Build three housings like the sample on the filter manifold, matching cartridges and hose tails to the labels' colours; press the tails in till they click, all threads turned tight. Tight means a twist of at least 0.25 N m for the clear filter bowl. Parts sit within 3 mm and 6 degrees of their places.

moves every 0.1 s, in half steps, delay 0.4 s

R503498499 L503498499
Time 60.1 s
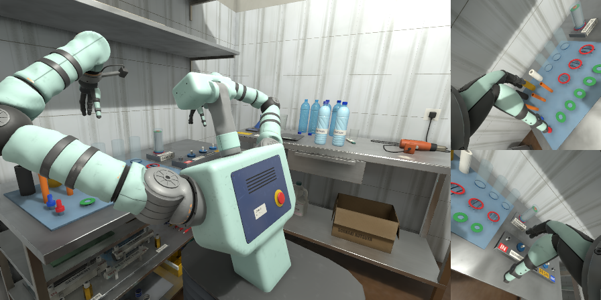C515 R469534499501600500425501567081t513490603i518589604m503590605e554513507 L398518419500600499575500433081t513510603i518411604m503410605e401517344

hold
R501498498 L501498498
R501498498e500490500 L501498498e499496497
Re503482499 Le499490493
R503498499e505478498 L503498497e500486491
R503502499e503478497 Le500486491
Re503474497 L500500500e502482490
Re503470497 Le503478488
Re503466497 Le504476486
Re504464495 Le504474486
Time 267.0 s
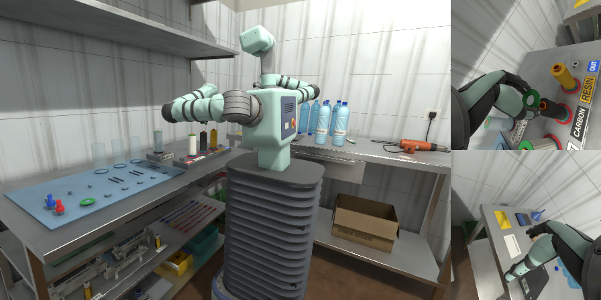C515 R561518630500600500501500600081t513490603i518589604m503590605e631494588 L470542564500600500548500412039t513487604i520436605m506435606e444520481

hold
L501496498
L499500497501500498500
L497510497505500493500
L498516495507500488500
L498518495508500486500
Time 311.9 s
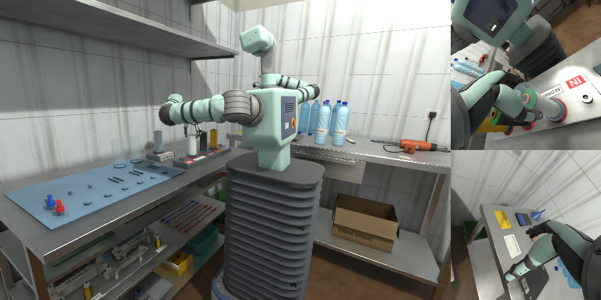C515 R561517630500600500501500600081t513490603i518589604m503590605e631494588 L456557540500600501403500523051t514493604i521430605m506429605e443523477

Lt499501500i499498500m500498500
L503496499498494499500t499502500i499498500m500497500
L502496496498458499500t498507500i499493500m500493500
L500496496499416502500t498507500m499494500
L500496496500398500500t498504500m499497500
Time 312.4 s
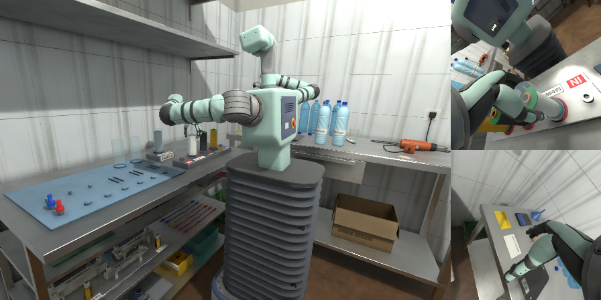C515 R561518630500600500501500600081t513490603i518589604m503590605e631494588 L456558541500600500403500523056t515496604i522428605m506427605e443523478

L500496496502396501500t499500500i499499500
L499498497502396501500t500498500
L501498498501396498500t500498500e491520431
L503498499501398498500
L501498498503398499500
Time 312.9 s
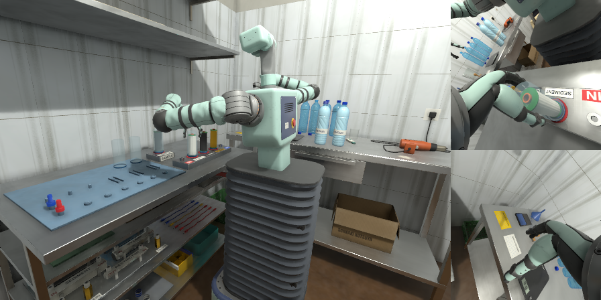C515 R561517630500600500501500600081t513490603i518589604m503590605e631494588 L456557541499600499412499453068t513502604i520421605m505421605e439529462

L502496496502398501500e494486473
L502496496500398500500
L501496498501396498500
L501496498501396498500
L501498498500396500500e501462562
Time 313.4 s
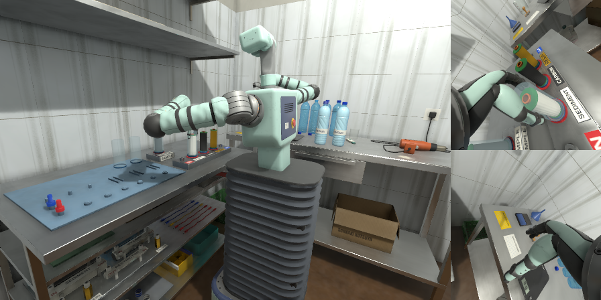C515 R561517630500600500501500600081t513490603i518589604m503590605e631494588 L457558541500600499489499401066t513500604i520421605m505421605e437529448

L500498500500396500500
L500496500500398500500
L501496498499404502500
L502494496499438502500
hold
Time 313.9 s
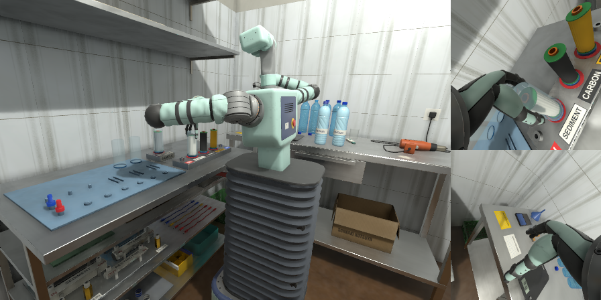C515 R561517630500600500501500600081t513490603i518589604m503590605e631494588 L457558541501600500576499436066t513500604i520421605m505421605e436519461

hold
hold
hold
hold
Lt500494500i500506500m500506500
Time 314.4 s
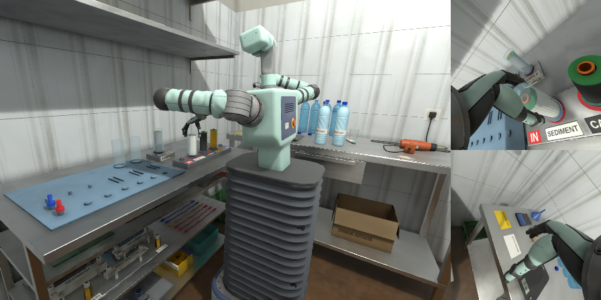C515 R561518630500600500501500600081t513490603i518589604m503590605e631494588 L457557541500600500597500476066t513500604i520421605m505421605e439507472

L501498498t500489500i500511500m500511500
Lt500488500i500512500m500512500
Lt500489500i500511500m500505500
Lt500491500i500503500
Lt500480498i499507499m500508498
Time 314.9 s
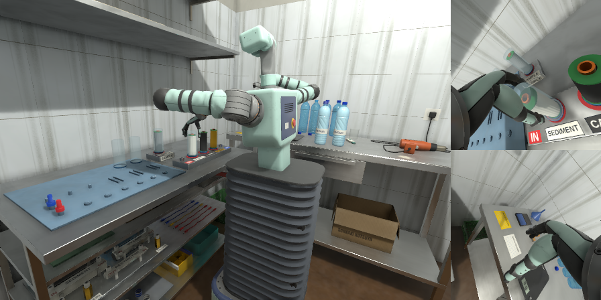C515 R561518630500600500501500600081t513490603i518589604m503590605e631494588 L457557541500600500597500476056t513495605i520427605m505426605e439507472

Lt501471495i499512499m500513497
hold
L502498496500502500500t501472494i499515498m500515497
L502498496500508500500
L501498498500532500500
L501498498500568500500
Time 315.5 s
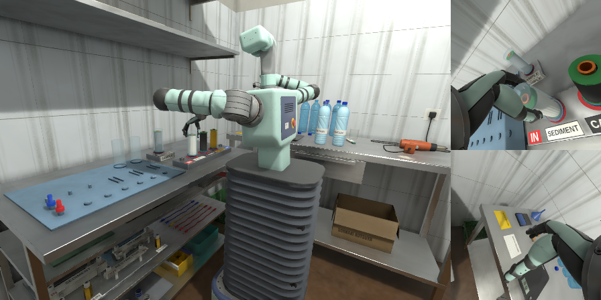C515 R561517630500600500501500600081t513490603i518589604m503590605e631494588 L456557541500600500597500476051t514492605i520429605m505428605e439507472

L500498496500594500500
L500498496502602501500
L500498496502602501500
L499498497502602501500e503548443
L498498499501602498500
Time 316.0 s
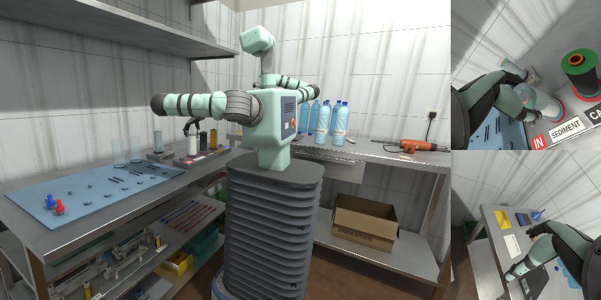C515 R561518630500600500501500600081t513490603i518589604m503590605e631494588 L457557541501600499583499444051t513492604i520430605m505428605e437519461

L498498499501602498500
L498498499503602499500
L498498499502600501500e508516527
L498498499500600500500
L500498500501602498500
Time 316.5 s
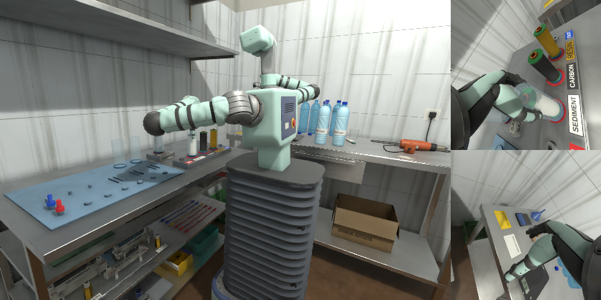C515 R561517630500600500501500600081t513490603i518589604m503590605e631494588 L457558541500600499500499400051t514493604i520430605m505429605e437529449

L499498502501604498500
L499498502500602500500
L502498501500602500500
L502498501500602500500t497471495i498514499
L501498503500580500500
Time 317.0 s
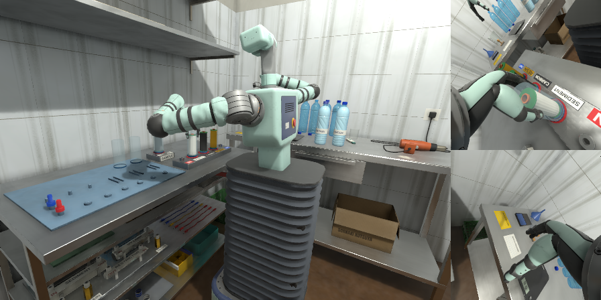C515 R561517630500600500501500600081t513490603i518589604m503590605e631494588 L457558540500600500419500442051t515493604i521430605m506430605e439530461

L502498501499538502500
L502496501499510502500
hold
hold
L501498498
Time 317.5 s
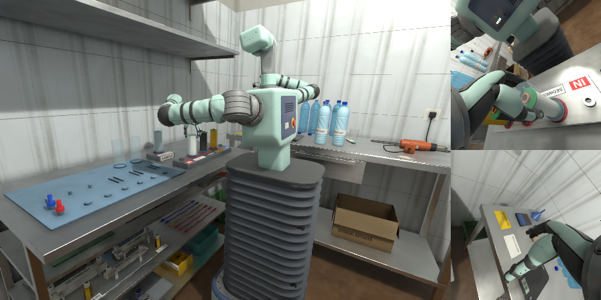C515 R561517630500600500501500600081t513490603i518589604m503590605e631494588 L456558540500600500402500521051t516492604i521430605m506429605e443522477

hold
Lt496471494
hold
L502498501t498482498i499509500m500509499
L503498503500502500500t500497500i500501500m500502500
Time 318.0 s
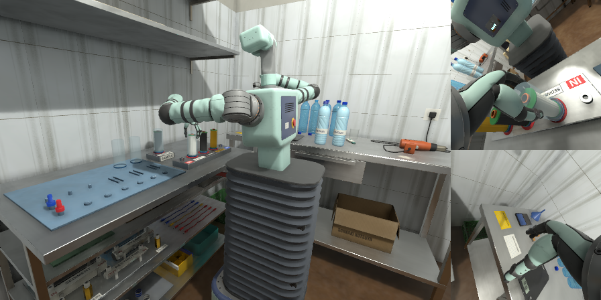C515 R561517630500600500501500600081t513490603i518589604m503590605e631494588 L456558540500600500403500522051t515492605i521430605m506429605e443522477

Lt501501500i500499500m500499500
L504498502t500501500i500499500m500499500
Lt499502500i499498500m500498500
Lt499502500i499498500m500498500
L502496496500484500500t498507500i499493500m500493500
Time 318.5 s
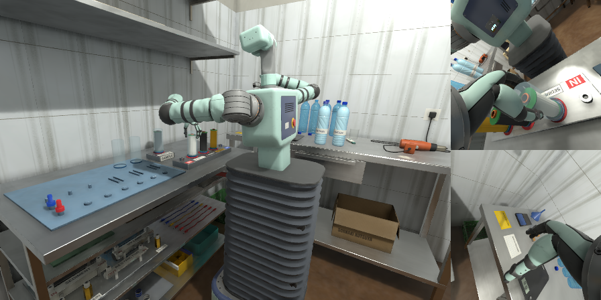C515 R561517630500600500501500600081t513490603i518589604m503590605e631494588 L456558541500600500403500523054t516494605i521428606m506428605e443521478

L502496496500442500500m500495500
L500498496500408500500t498504500i500497500
L498498495500398500500t499500500
L500496496500396500500t499499500
L501496498501396498500t499499500
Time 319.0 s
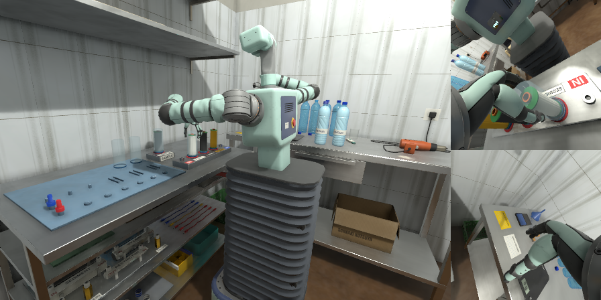C515 R561518630500600500501500600081t513490603i518589604m503590605e631494588 L457558541500600500400500504066t514501605i520422606m506422606e442524474

L501498498503396499500t499499500e491512431
L501498498502398501500
L501496498502398501500e494488460
L502496496503398499500
L502496496501398498500
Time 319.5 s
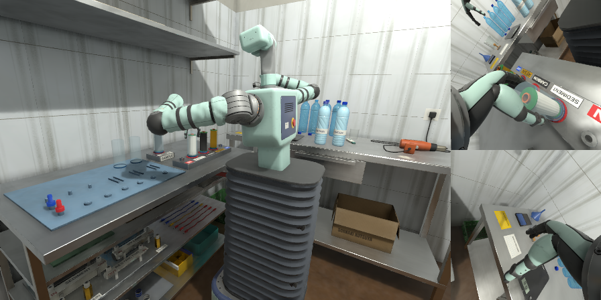C515 R561517630500600500501500600081t513490603i518589604m503590605e631494588 L456558541500600499441499419067t513501605i520422606m506421605e437529453

L501498498501396498500
L500496500500396500500e500472550
L500496500500396500500
L500496500500396500500
L501498498500396500500
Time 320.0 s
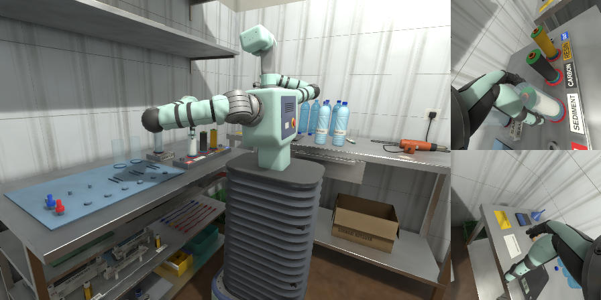C515 R561517630500600500501500600081t513490603i518589604m503590605e631494588 L457558541500600499533499406066t513500605i520422606m506421605e436523450

L501496498499414502500
L501494498498452504500
hold
hold
hold
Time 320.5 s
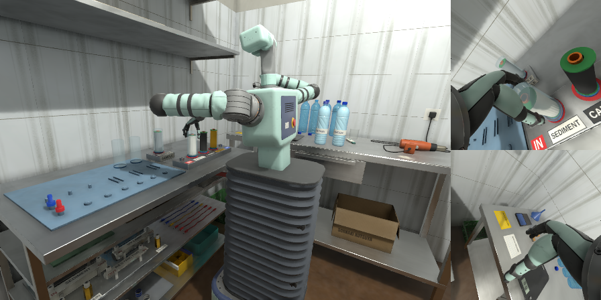C515 R561518630500600500501500600081t513490603i518589604m503590605e631493588 L456558541500600501595500470066t513500605i520422606m506421605e439508470

hold
L502498496
hold
L502498496501500498500
hold
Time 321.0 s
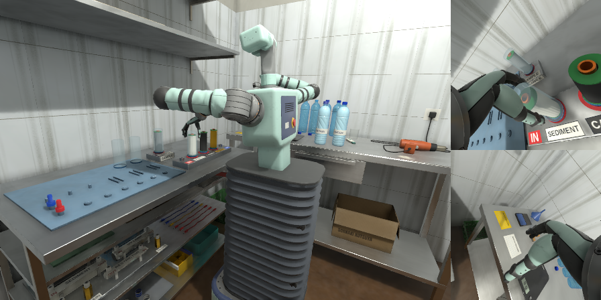C515 R561517630500600500501500600081t513490603i518589604m503590605e631493588 L456558541499600500597501477066t513500605i520422606m506421605e440506473

hold
Lt500496500i500503500m500504500
Lt500491500i500509500m500510500
Lt500489500i500511500m500512500
Lt500489500i500511500m500512500
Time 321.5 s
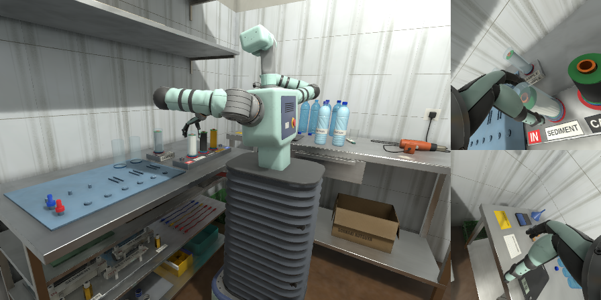C515 R561517630500600500501500600081t513490603i518589604m503590605e631493588 L457558541500600500597500476066t513500605i520422606m506421605e439506472

Lt500499500i500499500m500501500
Lt501487499i499504499m499506498
Lt501476497i499509499m499510497
Lt502472496i499513499m499514497
L502498496500502500500
L500496496500506500500t501472495i499515499m500517497
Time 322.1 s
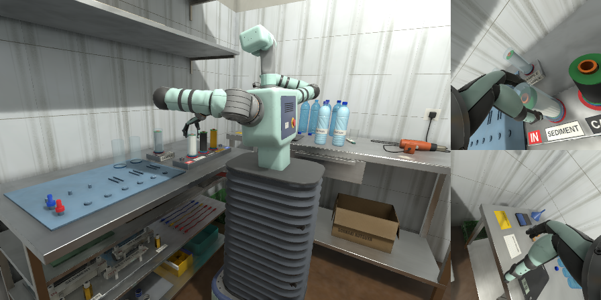C515 R561517630500600500501500600081t513490603i518589604m503590605e631494588 L456558541500600500597500477054t513495605i520428606m506428606e439506472

L499496497500526500500
L501498498500562500500
L502498496500590500500
L500498496502600501500
L500498496502602501500
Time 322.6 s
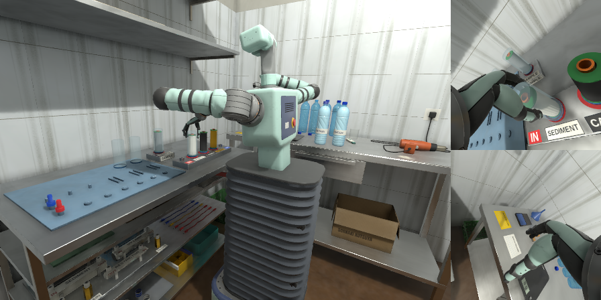C515 R561518630500600500501500600081t513490603i518589604m503590605e631493588 L457558541500600500596500472051t513492605i520429605m505428605e439508470

L499498497502602501500
L499498497502600501500e503536458
L499498497501600498500
L499498497501602498500
L498498499501602498500e506516522
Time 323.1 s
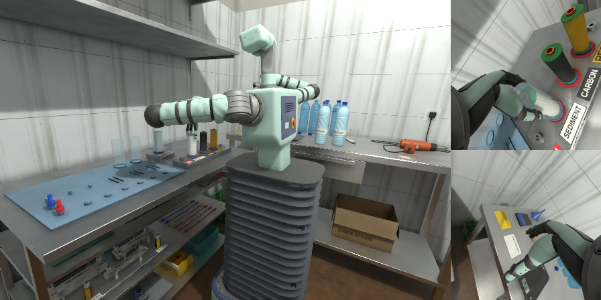C515 R561517630500600500501500600081t513490603i518589604m503590605e631494588 L457558541500600499541499409051t513492605i521430606m505429606e436524451

L498498499501602498500
L500498500500602500500
L500498500500602500500
L500498500500602500500
L503498499500602500500t499471494i498514498m500514496
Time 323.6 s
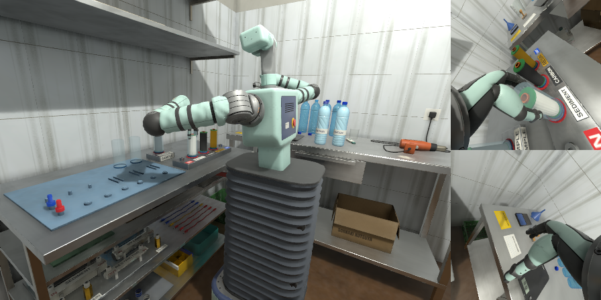C515 R561517630500600500501500600081t513490603i518589604m503590605e631494588 L457558540500600499449499414051t514493605i521430606m505429606e437529452

L503498499498602499500
L503498499498586499500
L502498501500546500500
hold
hold
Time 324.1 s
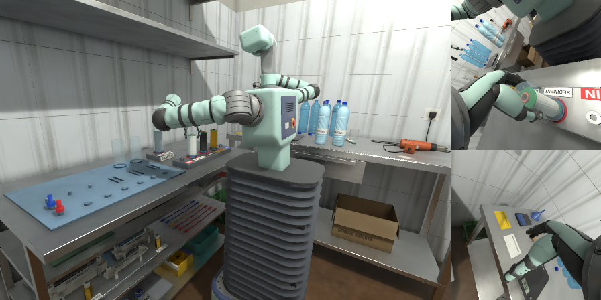C515 R561517630500600500501500600081t513490603i518589604m503590605e631494588 L456558540500600500400500492051t514493605i520430605m505430605e441523473

Lt497471494m500514497
Lt498482498i499509500m500509499
L503498499500502500500t500497500i500502500m500502500
Lt500501500i500499500m500499500
Lt500501500i500499500m500499500
